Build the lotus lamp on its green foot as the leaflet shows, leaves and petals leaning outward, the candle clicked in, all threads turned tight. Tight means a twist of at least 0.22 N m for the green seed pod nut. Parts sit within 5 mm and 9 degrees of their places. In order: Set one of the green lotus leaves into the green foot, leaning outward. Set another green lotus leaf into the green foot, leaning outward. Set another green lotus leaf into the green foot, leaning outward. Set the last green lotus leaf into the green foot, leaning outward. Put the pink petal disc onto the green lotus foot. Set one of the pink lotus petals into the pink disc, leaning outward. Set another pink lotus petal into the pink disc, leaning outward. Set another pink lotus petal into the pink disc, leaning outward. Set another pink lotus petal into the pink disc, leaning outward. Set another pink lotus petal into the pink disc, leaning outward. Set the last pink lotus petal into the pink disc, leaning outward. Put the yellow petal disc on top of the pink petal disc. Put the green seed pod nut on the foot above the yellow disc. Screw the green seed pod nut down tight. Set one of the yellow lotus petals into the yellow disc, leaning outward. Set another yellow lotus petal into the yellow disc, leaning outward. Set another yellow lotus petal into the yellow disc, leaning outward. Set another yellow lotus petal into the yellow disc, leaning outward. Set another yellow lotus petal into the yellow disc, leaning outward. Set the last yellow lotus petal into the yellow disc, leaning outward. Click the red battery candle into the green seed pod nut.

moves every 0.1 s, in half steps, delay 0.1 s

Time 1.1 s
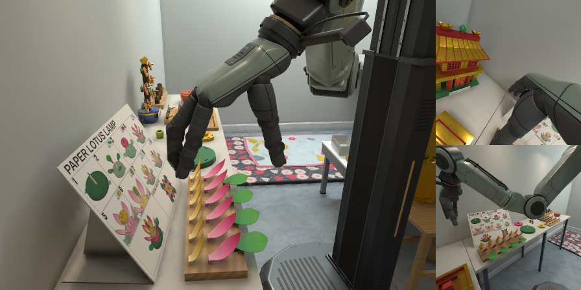C522 R510545353500600500402500479115t519487648i527625649m505626650r484626645e568529433

hold
Rm500498500
Ri497500500m500477498r500488501
Ri495500500m501448482r500451492
Ri493500499m502435455r502430465
Rm502453450r503440438
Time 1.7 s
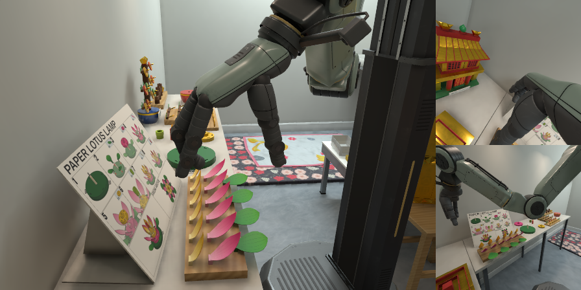C522 R510545353500600500402500480099t519487648i524624649m506586640r483593643e568529433

Rm502479464r504471444
Rm501495485r501494469
Rm501498492
Rm500500494r500500498
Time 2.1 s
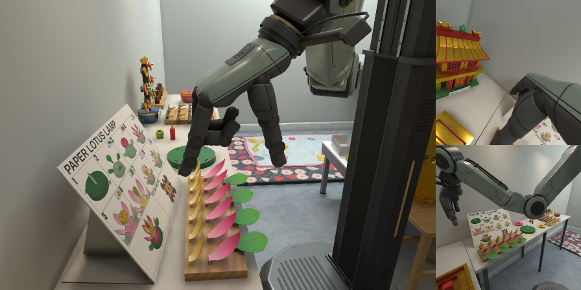C522 R510545353500600500402500480081t520487647i520621650m508552595r487548581e568529433

R500504500
R500518500e500518500
R500536500e500536500
R500548500e501546502
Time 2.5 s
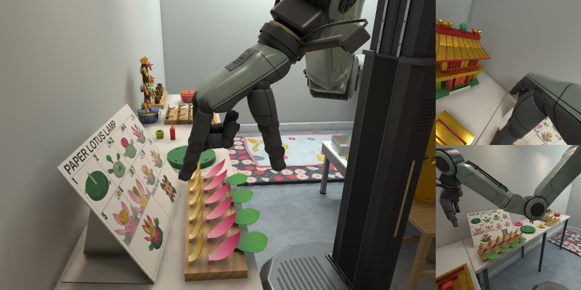C522 R510548353500600500402500479081t520487647i520621650m508553590r487548580e568531433

R500550500e502546504
R501546502e501544502
R501540502e500542500
R500534500e499538498
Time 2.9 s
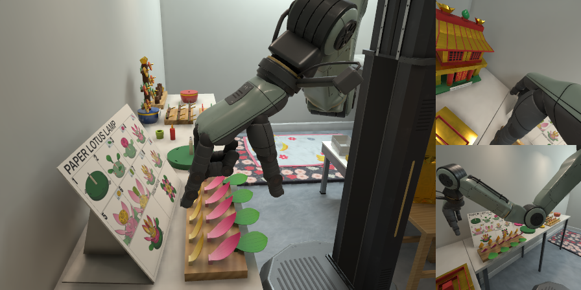C522 R510558353500600500402500480081t520487647i520621650m508553590r487548580e569541434

R500522500e497530495
hold
hold
hold
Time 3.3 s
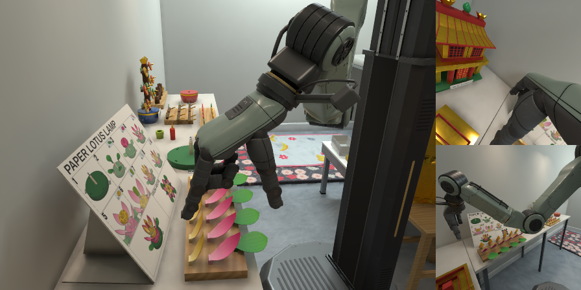C522 R510562353500600500402500480081t520487647i520621650m508553590r487548580e568547433

hold
hold
R501502506504496500500t500503501i500498500
R503504514509490500500t500506501i500494500
R507508526516480500500t500509501i500492500
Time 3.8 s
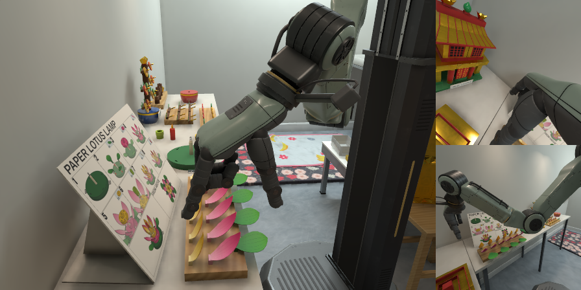C522 R510562354500600501402500478080t520487648i520619650m508553590r487548580e568547433

R510510536521474500500t500510500i500493499
R512512539525472500500t500511500i500493499
R513516541527470499500t500511500i500491500
R514516543525468500500t500511500i500490500
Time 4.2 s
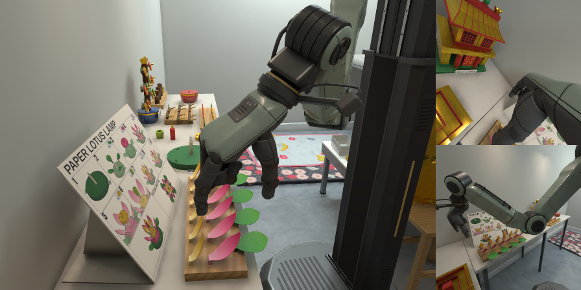C522 R512564362498599516408504462062t520500649i520609650m508553590r487548580e569549436

R515518544527466499500t500511500i500489500
R514518543527466499500t500511500i500489500
R514520543527468499500t500511500i500489500
R515522544526468498500t500510500i500489500
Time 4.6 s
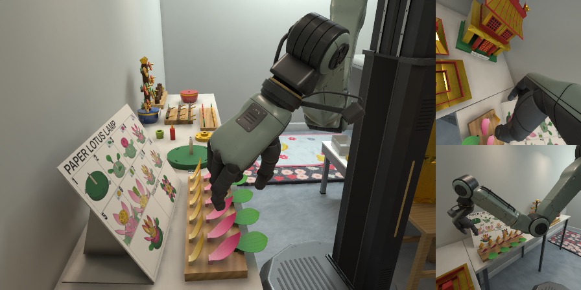C522 R515568372492594534420514441042t520513649i520596650m508553590r487548580e571553441

R515522546526466498500t500509500i500489500
R516524548526464498500t500510500i501489500
R516526548526464498500t500510500i501489500
R515526546526466498500t500510500i500494500
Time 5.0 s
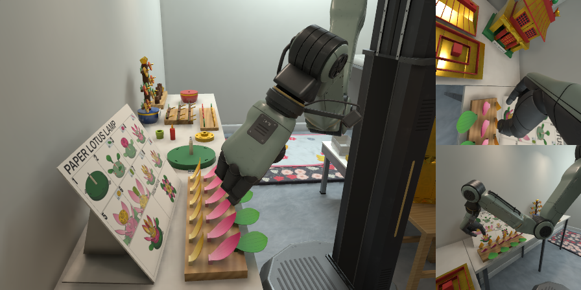C522 R518573383482586548438528427023t520525649i520582650m508552590r487548580e573557447

R516526548526466498500t500503500i500499500
R517528550528464497500t500507498i501491498m500500499r500500498
R516528551527462495500t500501500i500498500m501500500r500500499
R516528551525462496500t500503500m500500501
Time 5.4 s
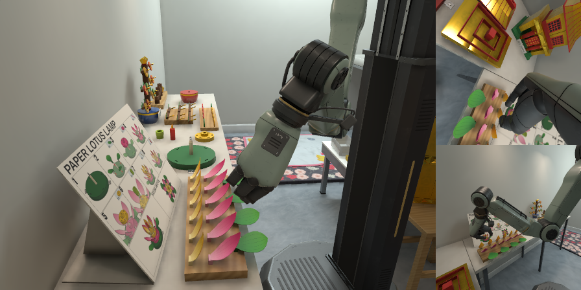C522 R521578394468575557460544420011t520534649i521575650m508552589r487548580e577561454

R517530552525464496500t500499500i500501500m500500501r500500501
R518530551527464495500t501510498i502490497m500500498r500500499
R517530552527462495500t500501500i500501500m500500499r500500501
R517530554524460494500t500501500i499500500
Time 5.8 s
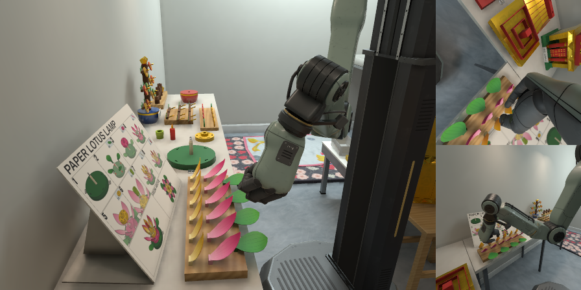C522 R524584405453565560485561422006t520537648i522571649m508552590r487548579e581566463

R518532556524460494500t499497501i498507502m500500501r500500501
R517534557524462494500i499503501
R517534557526462493500
R517536557526460493500i500501500
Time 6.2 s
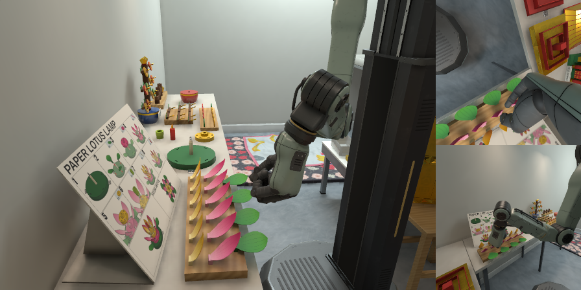C522 R527591417438557554511574434007t520538648i521574650m508552589r487548580e586569475

R517536557523460492500
R518538559523460492500
R515538558523460492500
R514538556523462492500
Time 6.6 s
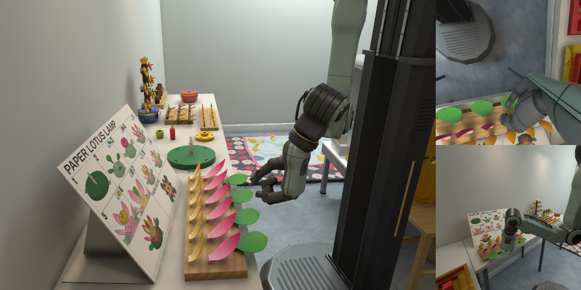C522 R530599429426552543532583455007t519537648i521574650m508553589r487548580e592571489

R512536552520464491500
R505532543514472492500
R495528530509482495500
R492520518506492499500
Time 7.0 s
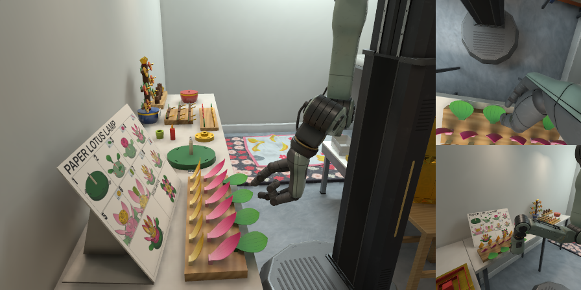C522 R532606440419551529546586478007t519537648i521575650m508553589r487548580e598571501

R490510507
R494504501
hold
hold
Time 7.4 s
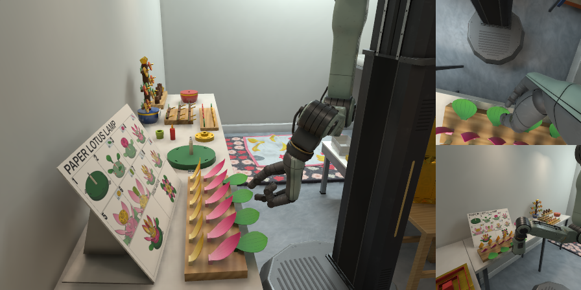C522 R530609442418551527547586482007t519537648i521575650m508553589r487548580e599571502

hold
hold
R493512504499498498500t500503500i500497500
R485522506t500504500i500495500
R483522507t500504500
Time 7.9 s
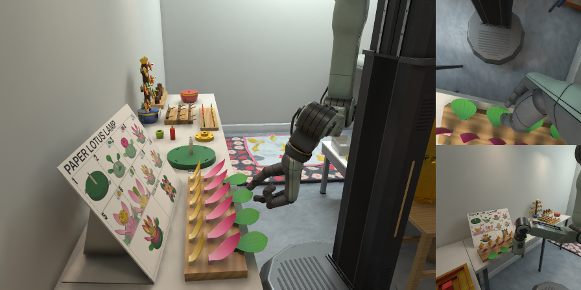C522 R529611443418551527548586482005t519539648i521573650m508552589r487548580e599571502

R487514505t500504500i501495500
R493506504t500504500i501495500
Rt500504500i501495500
Rt500504500i501495500
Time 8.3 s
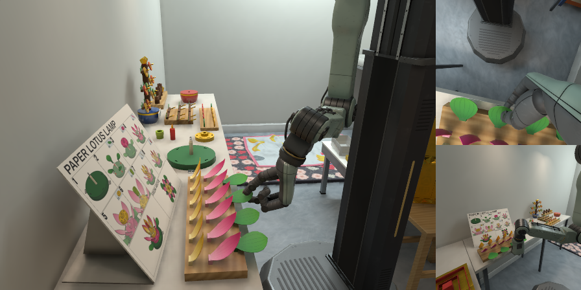C522 R527614444418551527548586482000t520544648i522567650m508552589r487548580e599571502

Rt500504500i500496500
Rt500504500
Rt500502499i500496498m500500499r500500499
Rt500504498i501494497m500500496r500500497
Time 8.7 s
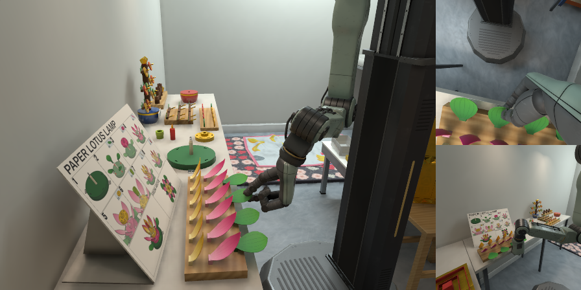C522 R527614444418551527548586482000t520546649i522565651m508552589r487548580e599571502

Rr500500496
R500494500t501506499i501494499m500500496
R500486500t501506499m500500496r500500496
R500476500m500500496
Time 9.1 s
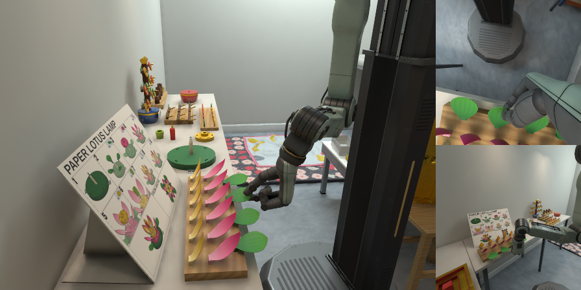C522 R527613444418551526548586482000t519546649i522564651m508553585r487548576e599571502

R502470499
R504470500m500500497r500501498
R510470502
R522466502
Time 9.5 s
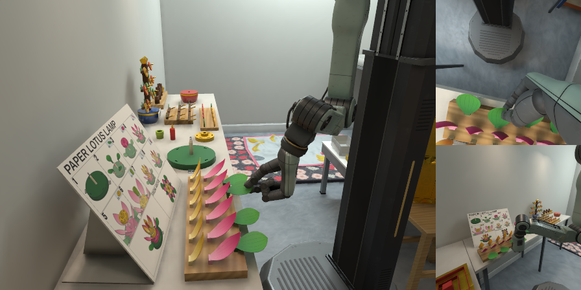C522 R528607444418551526548586482000t519546649i522563651m508553581r487549573e599571502

R531460504
R530456514496506502500
R520456525492514502500
R499462546488530504500r500501499
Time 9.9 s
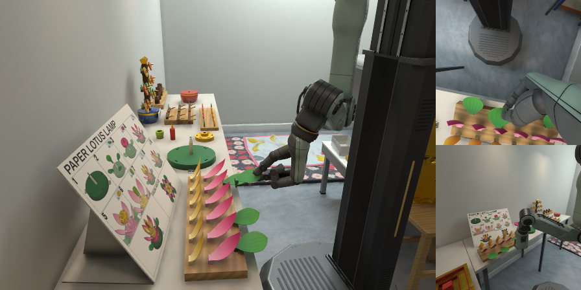C522 R534598446419552527547586479000t519546649i522563650m508553580r487549572e599571503

R476470561486548508500
R451478565485558510500
R432482563486562512500
R422484557487562509500
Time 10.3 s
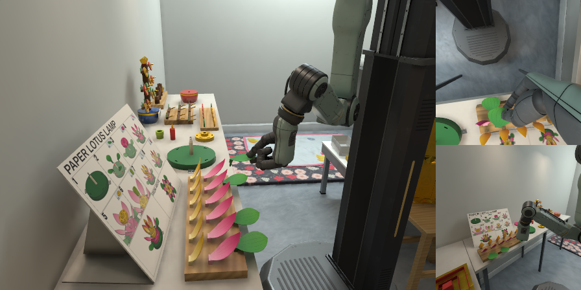C522 R527591460430552549530584455000t519546649i522563650m508553580r487550571e602571504

R416486551487560509500
R408488549487562509500
R397488550486570512500
R389486552488576516500
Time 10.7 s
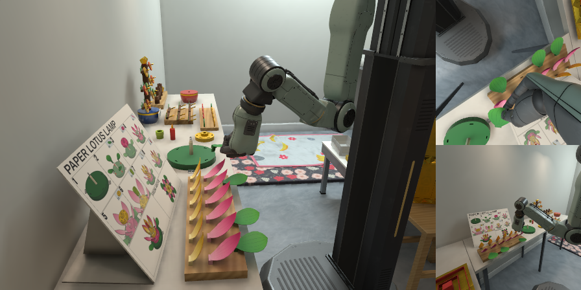C522 R509589473457555572499579439000t519546649i522563650m508553580r487550571e594571494

R388482553492580520500
R389476555494582523500
R392472557492582523500
R396468560482576521500
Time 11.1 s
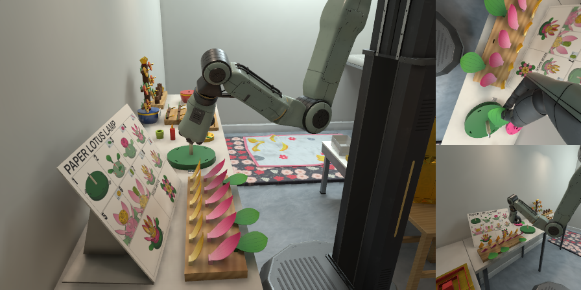C522 R487584485498557582452571449000t519546649i522562650m508553580r487550571e572568484

R399468558465564519500
R406472557454552515500
R408480553451546506500
R413492546453542498500
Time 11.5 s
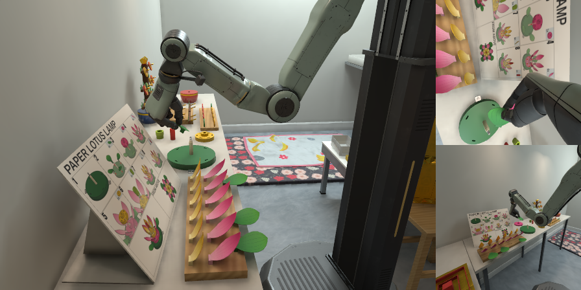C522 R467579497526577558424553463000t519546649i522562650m508553580r487550571e549560487

R435512530470530486500
R460532514485518476500
R475542504492512472500
R486548503496506475500
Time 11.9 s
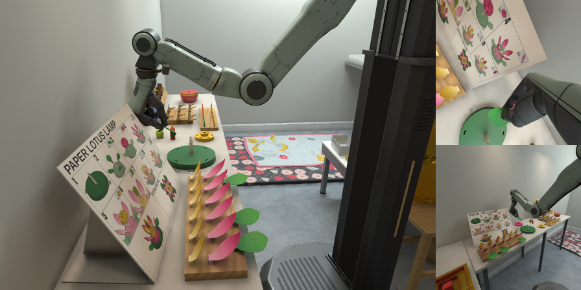C522 R456584502548581534424558469000t519546649i522562650m508553580r487550571e532550495

R493554499497502477500
R496558500498502479500
R497562499501500488500
R500564500
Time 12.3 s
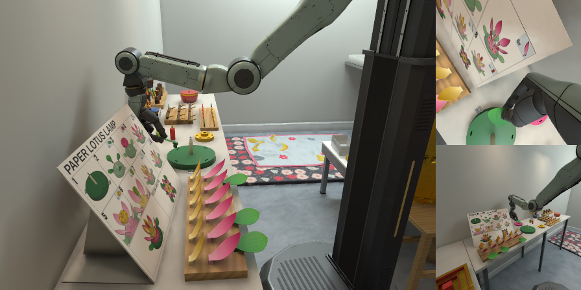C522 R455595502563571531435570470000t519546649i522562650m508553580r487550571e523542496

R502548499
R502528499499500503500
R500512500
R500504500
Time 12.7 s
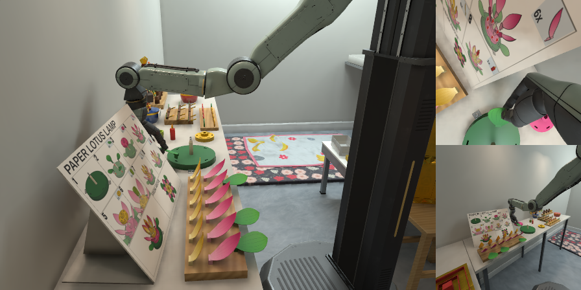C522 R455605502563571532436570470000t519546649i522562650m508553580r487550571e522541496

Rt502507498i500496499
hold
hold
R504496503499502507500
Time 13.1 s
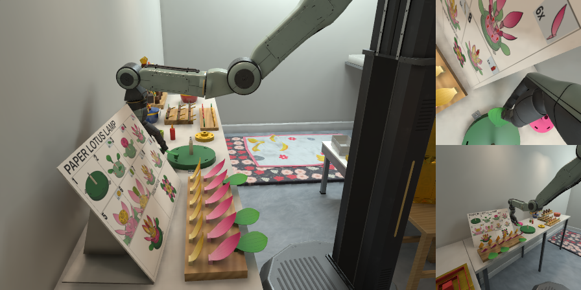C522 R455605502562572532435570470000t520546649i522562650m508553580r487550571e523542496

R505494504499506514500
R506494503498508517500
R506494503500508516500
R504498503500504509500
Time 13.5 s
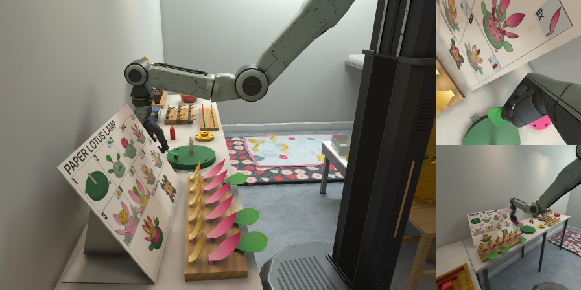C522 R456604502556578528427562472000t520546649i522562650m508553580r487550571e529547496

hold
R500504500500500500500
R500506500
R501508502
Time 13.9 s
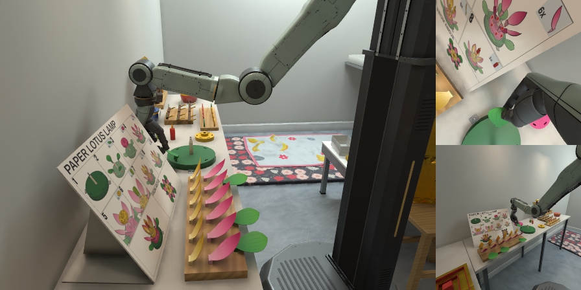C522 R456604503554580528425560473000t520546649i522562650m508553580r487550571e531549496

R500514504
R496528502
R493534499
R495522498
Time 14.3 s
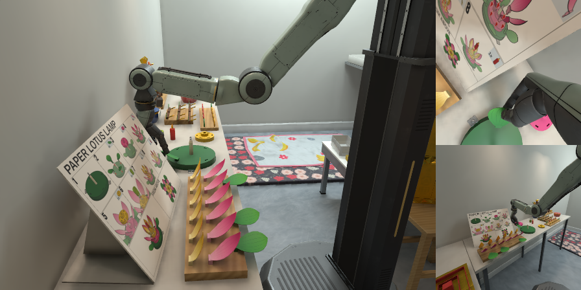C522 R456609503554579528425560473000t520546649i522562650m508553580r487550571e531549497

hold
R500502500
hold
hold
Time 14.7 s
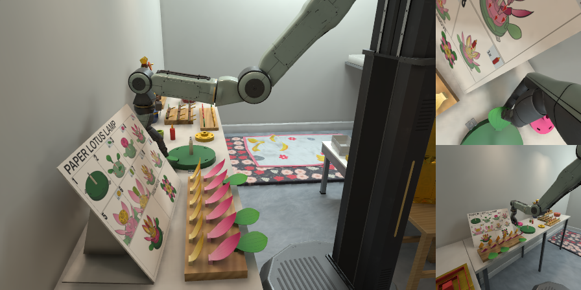C522 R455611503554579528425560473000t520546649i522563650m508553580r487550571e531549497

R498510501t501505498i500497499
R496518500t500502500i500499500
Rt500499500i500501500
hold
